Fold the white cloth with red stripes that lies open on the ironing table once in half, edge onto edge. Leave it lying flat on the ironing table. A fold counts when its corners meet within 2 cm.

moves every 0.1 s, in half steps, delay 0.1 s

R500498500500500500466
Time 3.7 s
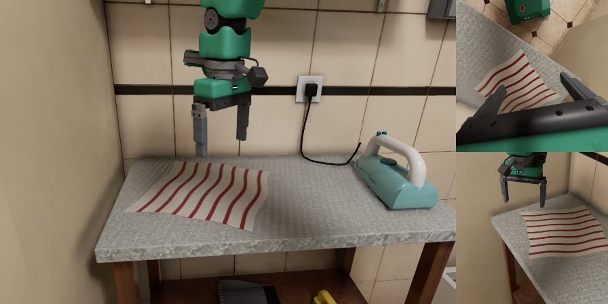C522 R497551387500600501439501421110e541464350

R490502506500496500500
R475510516499490502500
R456522528497482501500
R444532537497474501500
R435540541497470501500
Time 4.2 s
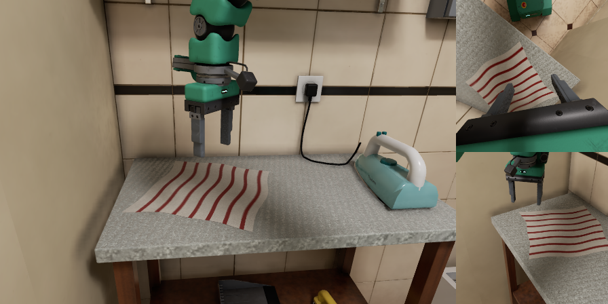C522 R490555392500600499447499415076e536468354

R439550539496470502500
R442558536498470503500
R451566534498470503500
R460574525496470502500
R467578521496470502500
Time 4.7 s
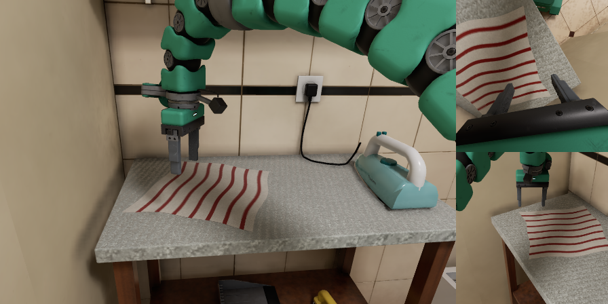C522 R475571402500600495473495404076e519486364

R480576511498472503500
R487564506498476503500
R496544502499484502500
R498524499502492501500
R501506498501496503500
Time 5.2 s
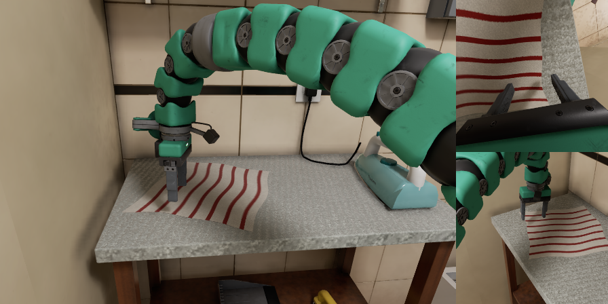C522 R471588405500600492493493400076e512501370

hold
R502498501500500500500
R501496498
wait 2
R501496498
R502494497
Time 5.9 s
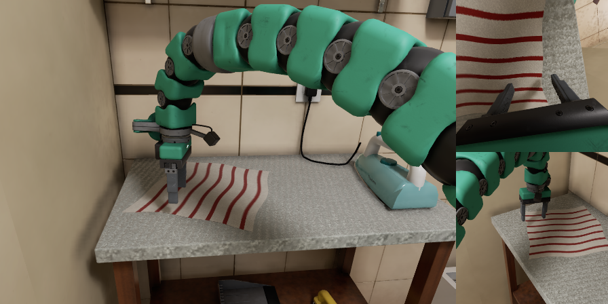C522 R471589405500600493495493400076e512501370

hold
R503494499
hold
hold
R500498500
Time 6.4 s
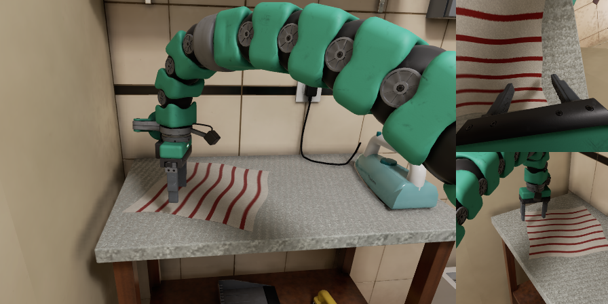C522 R471588405500600493495493400076e513501370

R496502500
R493504500
R492504502
R492502502
R495504501502502501500
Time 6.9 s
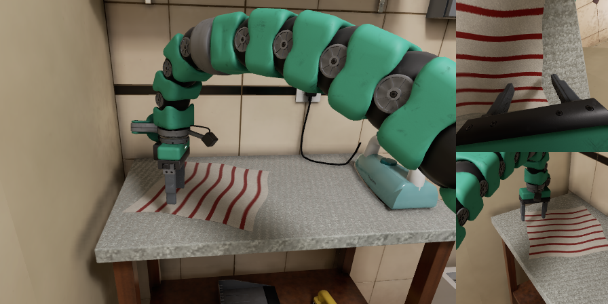C522 R469589405500600493495493400076e511502370

R500508500
R503510499
R501510498
R501508498
R501508498
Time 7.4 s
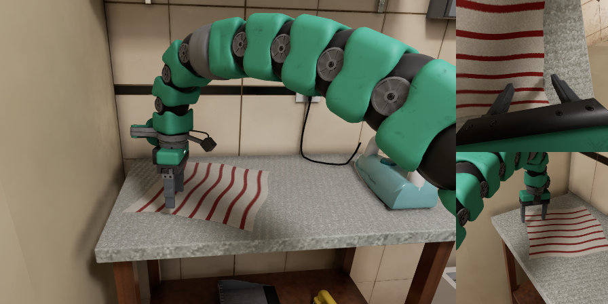C522 R469592405500600493494493400076e511504370

R501508498
R501510498
R503510499
R503510499
R500508500
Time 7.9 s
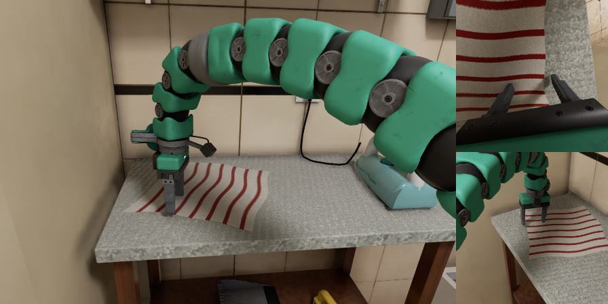C522 R469595405500600493494493400076e510505371

R500508500
R501508498
R501508498
R500496500
R501496498
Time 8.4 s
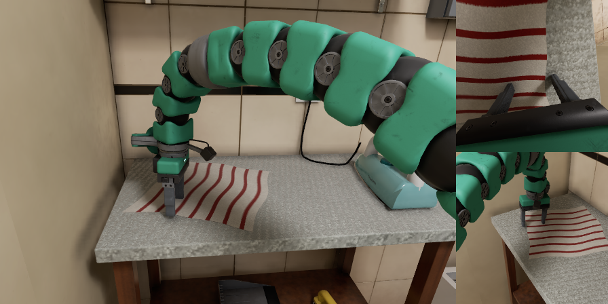C522 R469597405500600494494494400076e510507371

hold
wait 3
R500500500
R502502497
R504504481
R507504465
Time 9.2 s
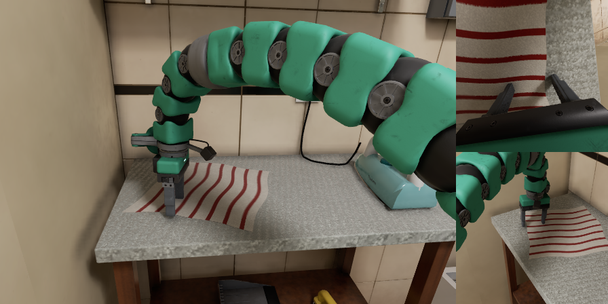C522 R469597405499600494494494400076e510506371

R508502442
R510502430496500500500
R512502424
R513502425
R510502423
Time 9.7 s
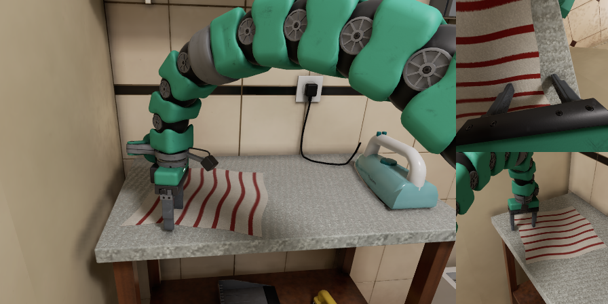C522 R471597392499600495494495400077e512499363

R512502426
R510502434
R511498444
R516476468
R521456487
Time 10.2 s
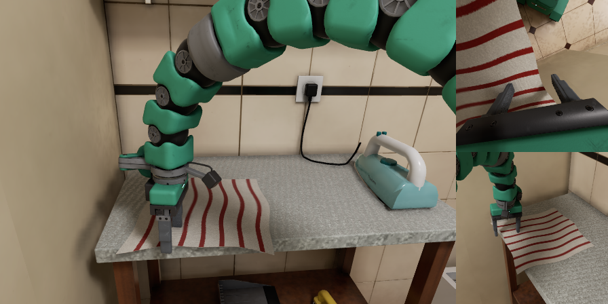C522 R473597375499600495494495400076e514492353

R518458501
R511476502
hold
hold
hold
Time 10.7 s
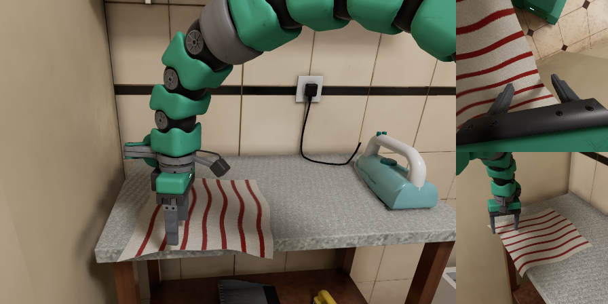C522 R476590373499600493494493400076e518487352

hold
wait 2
R517496514500498500500
R535492532500496500500
R553490549500494500500
R563490559500492500500
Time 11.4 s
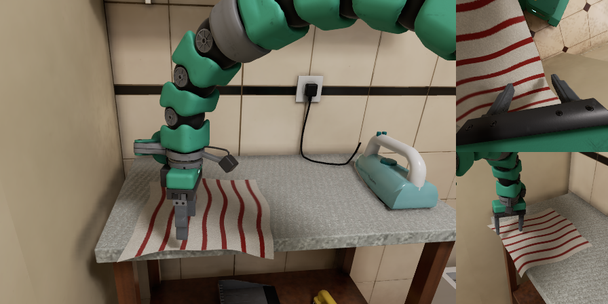C522 R481590378499600493496493400076e521487355

R571492566500490500500
R571494566500490500500
R571496566501490498500
R569498565501490498500
R568506567502492501500
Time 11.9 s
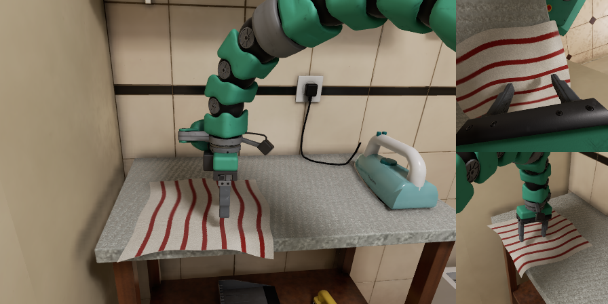C522 R500589395500600493505493400076e535486366

R565514563502492501500
R551526548501492498500
R531534530501494498500
R515532513
R505520503
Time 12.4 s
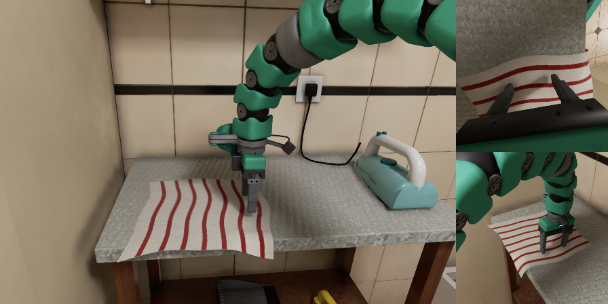C522 R513596408501600493511493401076e545490377

R500508500
R499504502
R496504507
R493504512
R492504514
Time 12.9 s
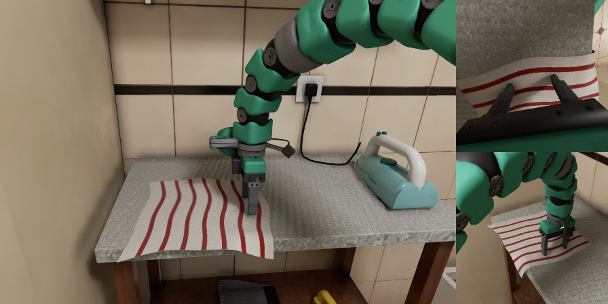C522 R513597409501600494511494401075e544492378

R494504510
R497502505
R497498501
R498486499
R499470495
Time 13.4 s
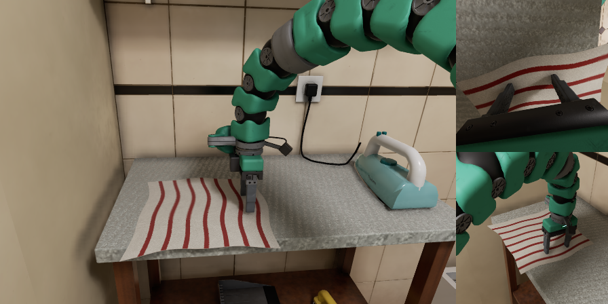C522 R512597411501600494511494401076e543493379

R490460478
R478462458
R466474434
R459488419
R452496410
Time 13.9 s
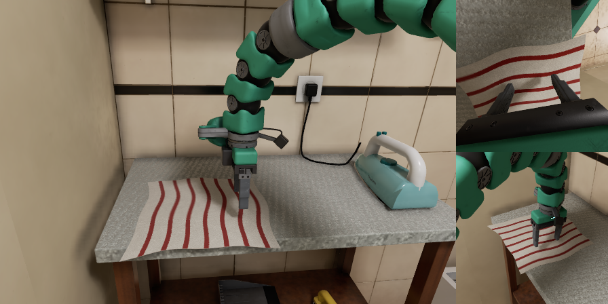C522 R506589401501600494511493401076e542487372

R453498413
R460502422
R468502440
R478500462
R489500480
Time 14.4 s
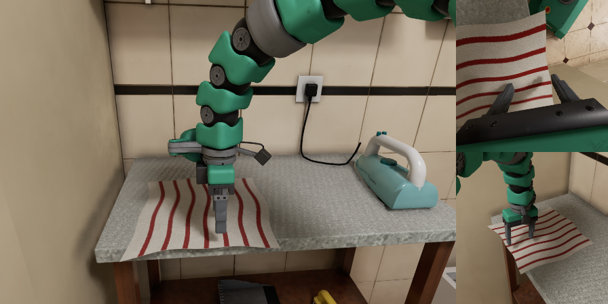C522 R495590381501600494511494401076e533484359

hold
hold
hold
hold
R514496492511500502500
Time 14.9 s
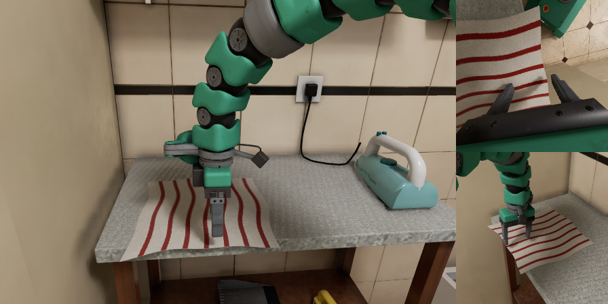C522 R494590380501600493511493401076e532484358

R526494483521500503500
R536496477529500503500
R537502480530500504500
R537510480530500504500
R536516486530500504500
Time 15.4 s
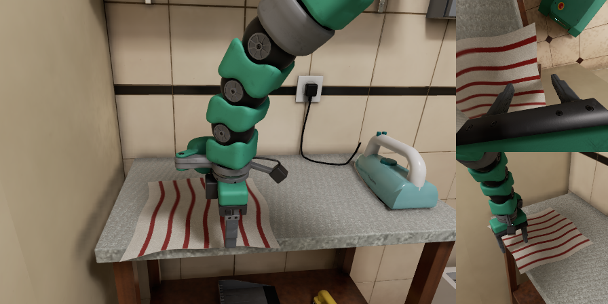C522 R502591375498599515511515402076e534478344

R526526499530500504500
R516536512530502504500
R507536520529502503500
R503530523524500502500
R498516524515500502500
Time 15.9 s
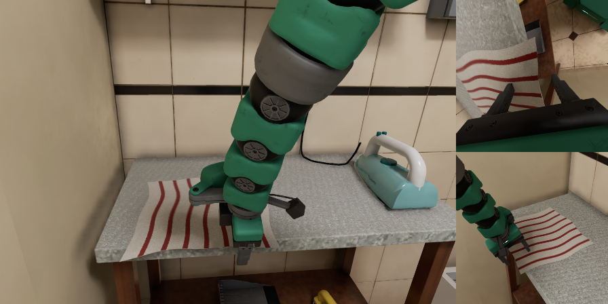C522 R506599377496591541510541409076e525485324

R495504520504500500478
R498496508489500498500
R498492496476498498472
R501492491473498498500
R503492490476500498490
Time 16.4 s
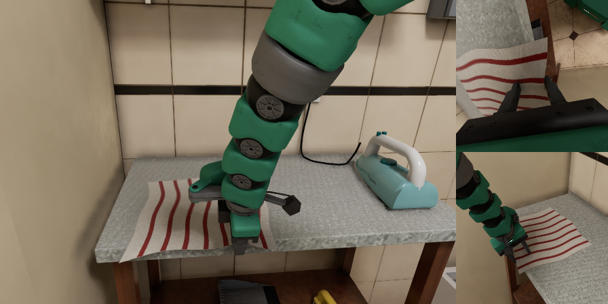C522 R506600380496593535511536407049e525486328

R503486488483500497490
R502484489489500498490
R501480491496500500477
R503484495
R502490497
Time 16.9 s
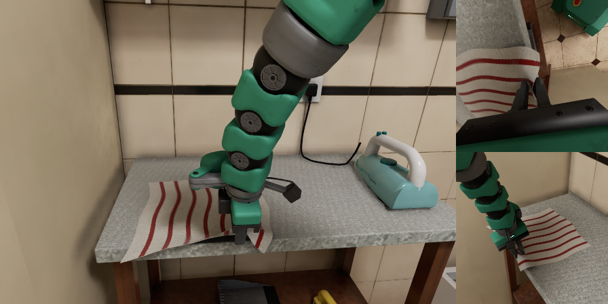C522 R506596377497597526511526404016e531482337

hold
R500498500500500500484
R500498500
R500496500498500499500
R499484502494498499500
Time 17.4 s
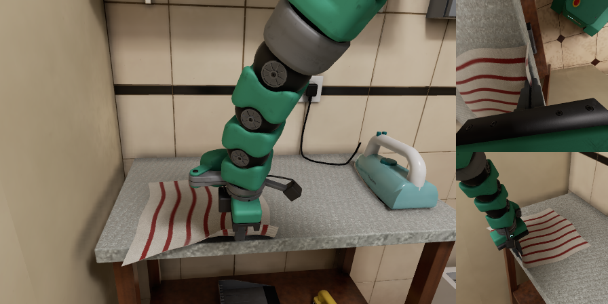C522 R506596377497597526511526404002e532481336

R499468506489498498500
R498456515485498498500
R499454522485498498500
R495456532485498498500
R493460535485498498500
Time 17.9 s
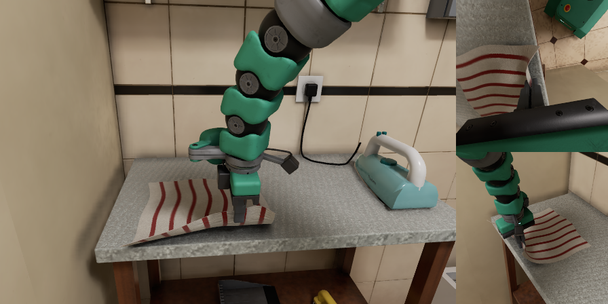C522 R506586381498599515513515402002e538476345

R491466543488498497500
R493474544488498497500
R494482543488500497500
R495490536489500498500
R497496521
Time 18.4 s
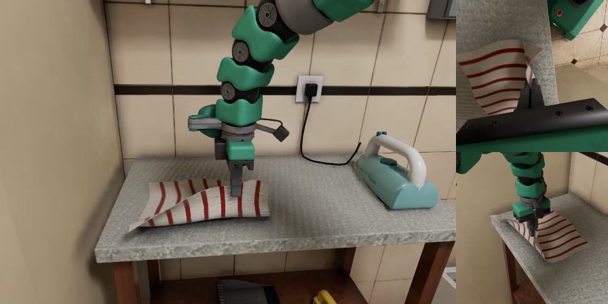C522 R504580393500600502514502401002e542477359

R498496511
R501496503500498500500
hold
hold
hold
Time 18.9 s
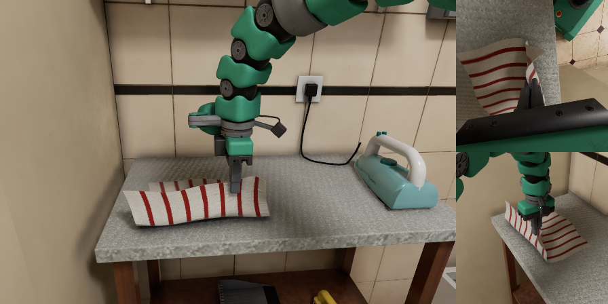C522 R504580395500600500515500401002e542478362

hold
hold
hold
hold
hold
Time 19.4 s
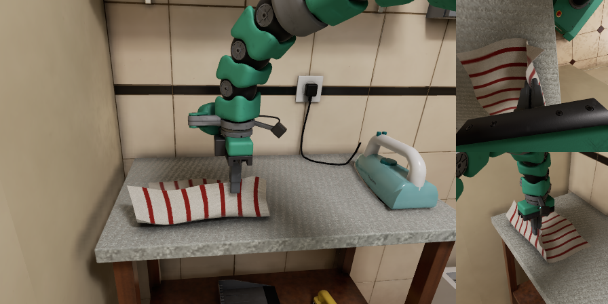C522 R504580395500600500515500401002e542478362

hold
hold
hold
R498500536489502498500e484520537
R494502570479504497500e469542570
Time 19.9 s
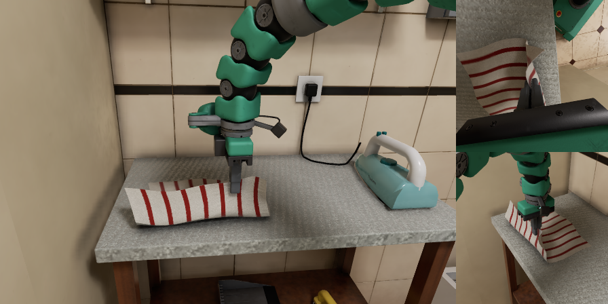C522 R504579396500600499514499401002e542478362

R490510586474504497500
R491512580480502498500
R494518575489502498500
R495524564
R496526551500502500500
